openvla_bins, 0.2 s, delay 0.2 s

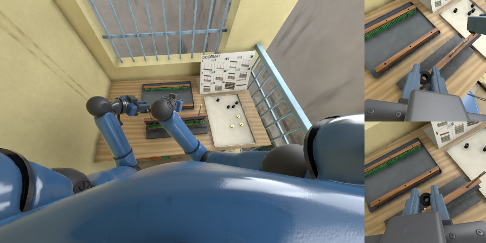R -28 -109 641, 20 -30 93, 96 25 -13, 21. L -191 -85 632, 49 -14 86, 72 62 -30, 20. Base. Camera 849, 0 -44 -90

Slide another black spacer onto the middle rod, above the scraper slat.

127 129 128 128 129 127 0 128 128 128 128 128 128 1 128 128 128
